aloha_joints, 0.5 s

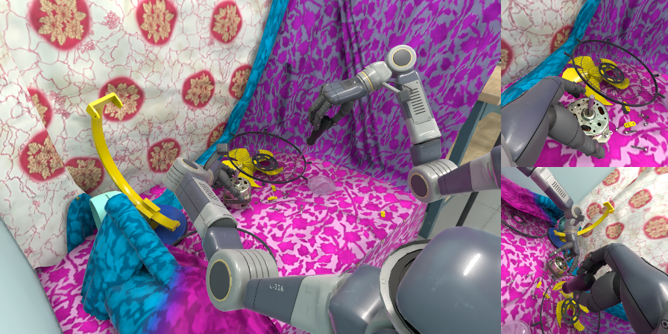R joints 28 51 -7 87 67 -103 -56, 549 -212 234, 32 27 -91, 33 87 37, 22, tips 15 27 124, 24 64 125, 6 63 125, -10 43 56, -21 38 54. L joints 3 63 -33 28 77 -60 -14, 675 -16 61, -28 -58 -76, -90 43 0, 96, tips 15 9 124, 24 -102 125, 6 -102 126, -10 -41 65, -22 -39 59. Torso joints 478. Camera 73 441 675, 61 -52 -59, -66 -75 -2
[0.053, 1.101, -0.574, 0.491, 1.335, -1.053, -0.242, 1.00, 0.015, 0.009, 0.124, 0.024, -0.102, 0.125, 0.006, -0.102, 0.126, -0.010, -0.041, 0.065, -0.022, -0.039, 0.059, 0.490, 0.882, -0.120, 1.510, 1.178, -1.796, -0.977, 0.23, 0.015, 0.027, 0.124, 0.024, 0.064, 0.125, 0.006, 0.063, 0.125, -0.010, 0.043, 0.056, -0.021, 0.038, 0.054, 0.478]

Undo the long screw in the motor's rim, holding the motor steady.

[0.086, 1.158, -0.560, 0.476, 1.335, -1.117, -0.238, 1.00, 0.015, 0.009, 0.124, 0.024, -0.102, 0.126, 0.006, -0.102, 0.126, -0.010, -0.040, 0.066, -0.022, -0.039, 0.059, 0.490, 0.882, -0.121, 1.511, 1.178, -1.796, -0.977, 0.07, 0.016, 0.040, 0.120, 0.023, 0.056, 0.123, 0.006, 0.059, 0.123, -0.011, 0.044, 0.055, -0.020, 0.038, 0.054, 0.478]
